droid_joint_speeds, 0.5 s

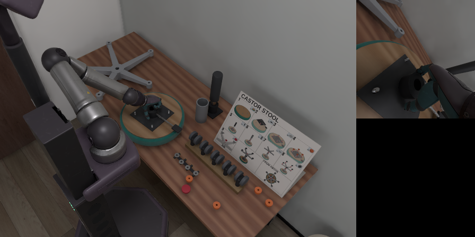R joints -87 70 -52 126 -25 -24 75, 418 187 89, 9 -21 -97, 96 27 3, 79, tips 15 0 125, 24 93 126, 7 94 125, -10 41 65, -21 39 59. Torso joints 672. Base. Camera -192 -673 1307, 43 47 -77, 74 -67 1

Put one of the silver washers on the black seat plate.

[-0.02, -0.29, -0.10, 0.08, -0.23, 0.13, 0.00, 0.18, 0.000, 0.000, 0.000, 0.000, 0.000, 0.000, 0.000, 0.000, 0.000, 0.000, 0.000, 0.000, 0.001, 0.000, 0.002, -0.004, 0.000, 0.000, 0.000]
